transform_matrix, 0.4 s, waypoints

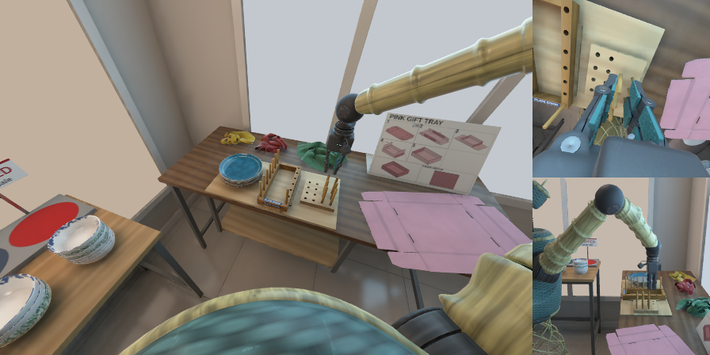R 618 -373 161, 0 0 -100, -52 -85 0, 22. Base. Head -11 43. Camera 132 -16 611, 72 -14 -68, -19 -98 0
matrix: 0.855 -0.519 0.000 0.618 -0.519 -0.855 0.002 -0.373 -0.001 -0.001 -1.000 0.161; gripper: 0.022
base: 0.000 0.000 0.000
head: -0.190 0.751

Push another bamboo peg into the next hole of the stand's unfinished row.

matrix: 0.855 -0.519 0.006 0.618 -0.519 -0.855 -0.010 -0.374 0.010 0.006 -1.000 0.119
